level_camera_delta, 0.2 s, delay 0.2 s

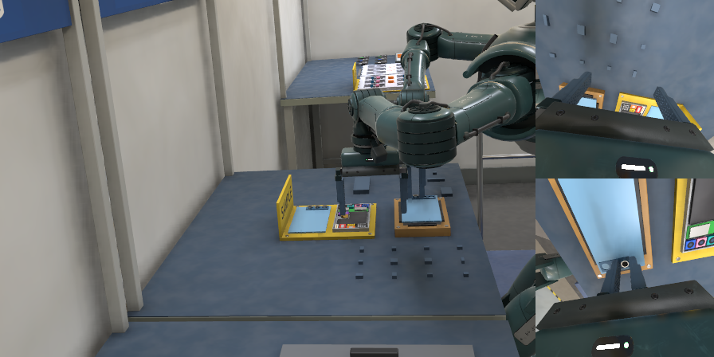R 296 546 1629, -1 100 0, -99 0 16, 17. L 168 495 1400, 0 100 0, -99 0 15, 110. Base. Camera 592, -2 29 96, 100 9 0

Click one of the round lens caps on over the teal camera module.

R500490500500500500483 B500500500
